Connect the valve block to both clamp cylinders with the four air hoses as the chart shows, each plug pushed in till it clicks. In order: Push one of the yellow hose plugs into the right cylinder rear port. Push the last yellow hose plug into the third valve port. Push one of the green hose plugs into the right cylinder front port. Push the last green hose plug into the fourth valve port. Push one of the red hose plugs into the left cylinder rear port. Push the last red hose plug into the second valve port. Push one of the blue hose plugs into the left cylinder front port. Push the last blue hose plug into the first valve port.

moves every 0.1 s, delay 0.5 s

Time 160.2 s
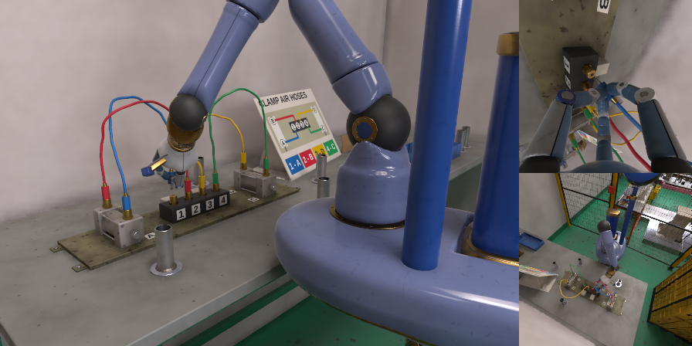C517 R445573495470571564470429564004t500494641i512503644m489502644e512464465

R500505502506502498500
R500507502507502498500
R500507502506502498500
R500506501504502498500
R500506501
R501507501
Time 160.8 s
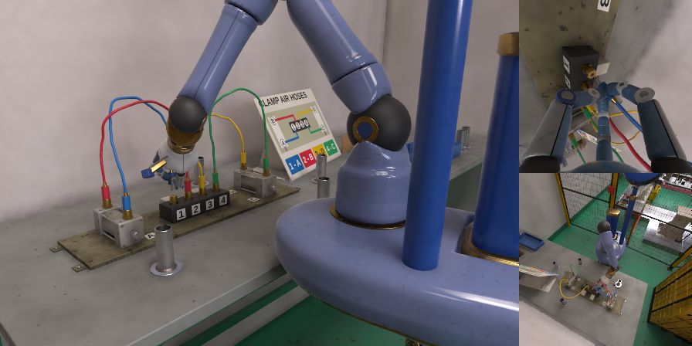C517 R445574495471569566470428562004t500494641i512503644m489502644e511465466

R501506500
R500504499
hold
hold
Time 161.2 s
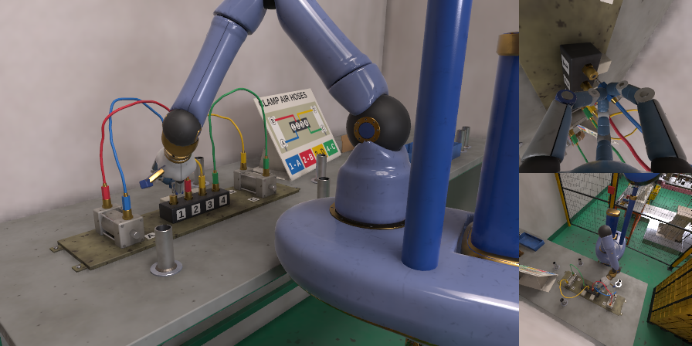C517 R445577496475565572469424558004t500494641i512503644m489502644e505469466

hold
hold
R500505501t500503498i484495491m516495490
R500509501499500500500t500504498i484494491m517495490
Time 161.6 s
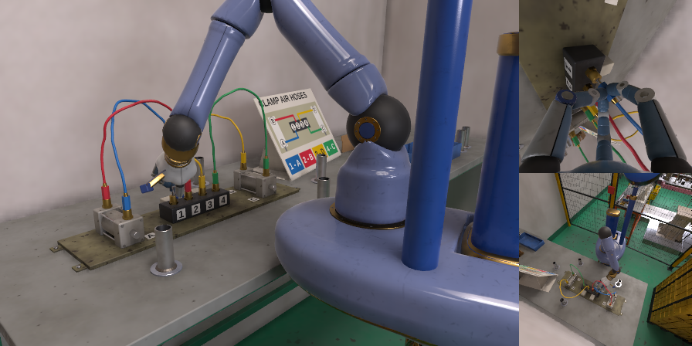C517 R445579496475565572470424558004t500494641i512503644m489502644e503470466

R500511501
R500510501m517494490
R500509502
R500506502t500501500
R500500502t500495502i490496494m510497494
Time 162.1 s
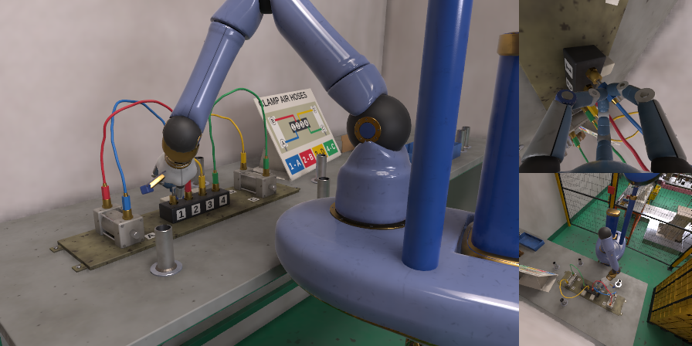C517 R445580496475565572470424558003t500495641i512504644m489503645e503471467

R500495503t500485505i502502499m499504499
R498487505498503503500t500479507i510508502m490509502e510493502
R497480505497506507500t500482505i511510503m488511503
R497485504498505506500i510510503m488511503
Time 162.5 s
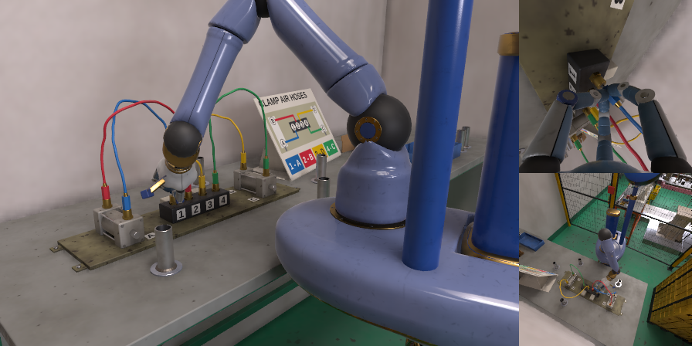C517 R445582496475565572470424558002t500497639i512505645m489504645e501473467

Ri505504501m494505501
Ri501501500m499501500
Rt500503500i497498500m503498500
R501499500t500505500i496497500m504497500
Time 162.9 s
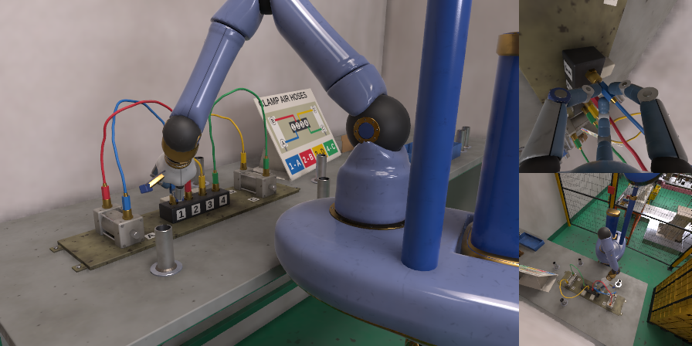C517 R445579497475566571473425560021t500481645i517508645m484507645e503471468

Ri496497500m504497500
Rt500504500i495497500m505497500
Rt500499500i495497500m505498500
Rt500499500i495498500m505498500
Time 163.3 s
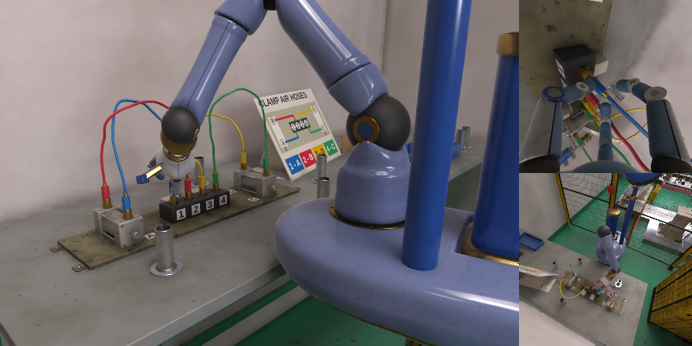C517 R444576498475566571478424562037t500474646i523514647m477514647e505469467

Ri495497500m505497500
Ri495497500m505497500
Ri495497500m505497500
Ri495497500m505497500
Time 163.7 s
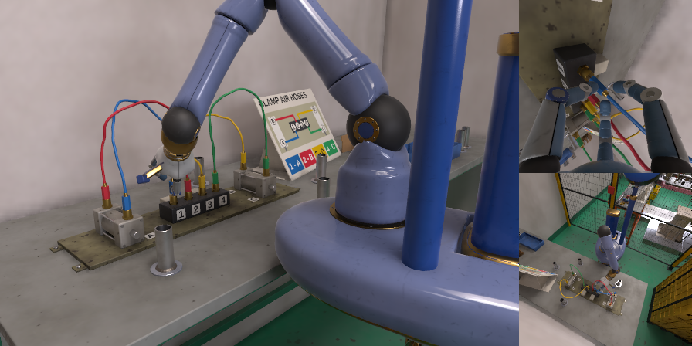C517 R444576498475566571478424562026t500479647i518510647m482510647e505469467

Ri495497500m505497500
Ri495497499m503498499
Rt500506498i492495495m508495495
Rt500513495i484491490m516491490
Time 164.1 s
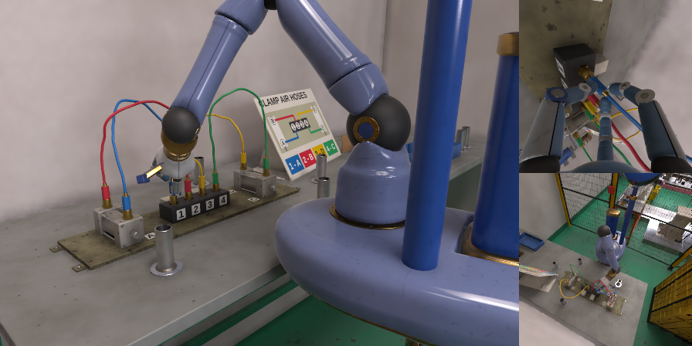C517 R444576498475566571478424562018t500478647i513507647m487508647e505469467

R500501500t500518492i479488485m522488485
R500503500
R500506500
R500509500
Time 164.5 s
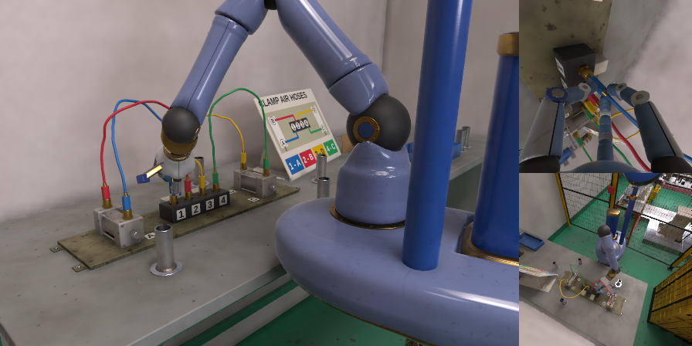C517 R444576498475565571478424562014t500478647i510505648m490506648e505469467

R500512500t500513494
R500514500
R501514500
R501511500
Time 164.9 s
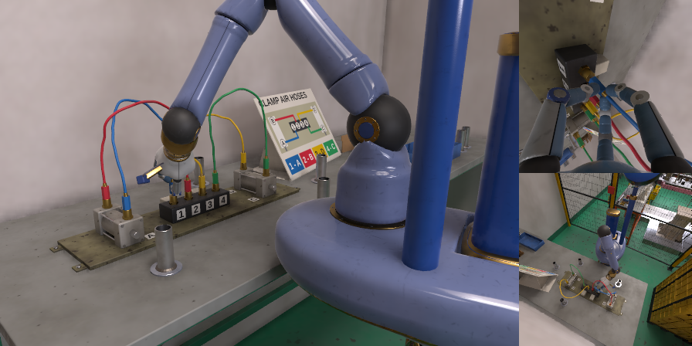C517 R444576497474566571478425562009t500482645i508504647m491505647e505469467

hold
hold
R499505503
R499500504t500507497i479484485m521484485
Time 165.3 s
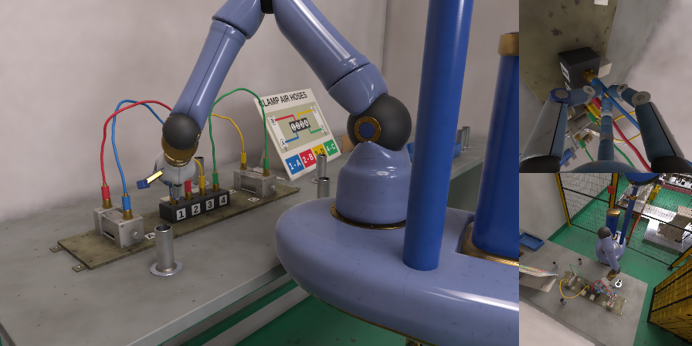C517 R444579497474565572479424561009t500486643i509508647m491509647e503471468

R499498504t500502499i487489490m513489490
R500496502t500494502i502498497m498498497
R502490493t500489502i513506499m487505499
R506483482t500489502i514508500m486507500
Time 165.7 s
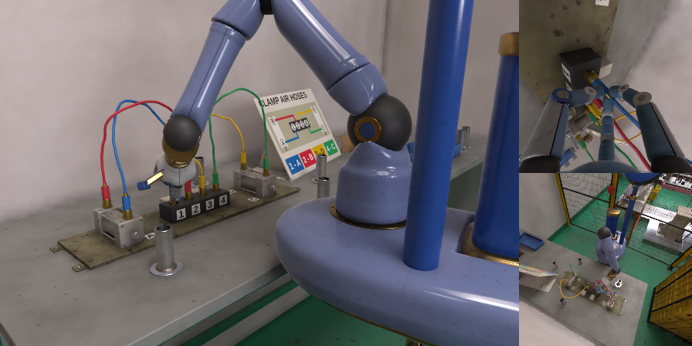C517 R444579497474565572479424561009t500488643i509510647m491510647e503471468

R510475470m486508502
R512470463t500497501m494504501
R513469458i502501500
R513471455m501500500
